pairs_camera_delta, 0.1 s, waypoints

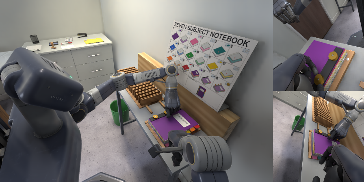R 131 227 496, 1 80 59, -1 -59 80, 19, tips 17 24 106, 17 70 108, 6 44 74, -10 41 66, -21 39 60. L 167 127 750, 0 80 60, 3 -60 80, 14, tips 17 -26 107, 17 -65 108, 6 -45 63, -10 -43 56, -22 -42 51. Base. Camera 594, -1 -80 -60

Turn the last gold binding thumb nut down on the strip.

R: position x=-1 y=+0 z=+1 grip=-1 thumb thumb_x=+0 thumb_y=+0 thumb_z=+0 index index_x=+0 index_y=+0 index_z=+0 middle middle_x=+0 middle_y=+0 middle_z=+0 little little_x=+0 little_y=+0 little_z=+0 | L: position x=-1 y=-1 z=+1 rotation rx=+0.1 ry=-10.6 rz=-7.8 grip=+5 thumb thumb_x=+0 thumb_y=+4 thumb_z=+0 index index_x=+0 index_y=-4 index_z=+0 middle middle_x=+0 middle_y=+0 middle_z=+2 ring ring_x=+0 ring_y=+0 ring_z=+1 little little_x=+1 little_y=+0 little_z=+0 | base forward=+0 left=+0 turn_left=+0.0
